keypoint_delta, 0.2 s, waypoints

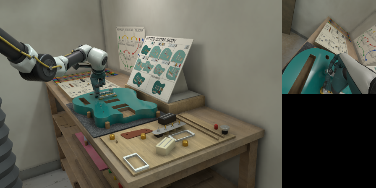R -250 363 1223, 0 100 1, -31 -1 95, 13, tips 17 28 106, 19 66 108, 7 45 65, -10 42 58, -22 41 52. Base. Camera 1272, -2 30 95, 100 7 0

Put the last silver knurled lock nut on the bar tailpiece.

R500500500498500505501500496t489502500i510497500m500500501r500500502l501499502 B500500500
